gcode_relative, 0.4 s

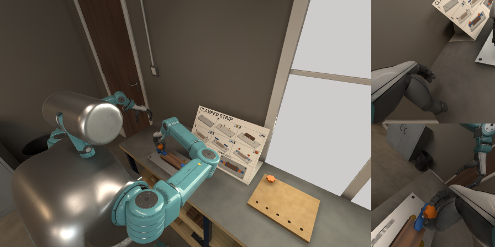R 471 123 92, 0 0 -100, 11 99 0, 31, tips 14 23 124, 24 69 125, 6 70 125. L 567 355 150, -1 0 -100, -90 44 1, 69, tips 15 -5 125, 24 -88 126, 7 -88 126. Base. Camera -19 -474 760, 64 52 -56, 58 -81 -7

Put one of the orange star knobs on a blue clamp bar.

T1 G91 G1 X-0.3 Y-0.3 Z-10.3 A0.0 B0.0 C-0.7 S16.8
T2 G91 G1 X0.0 Y0.0 Z0.0 A0.0 B0.0 C0.0 S68.5
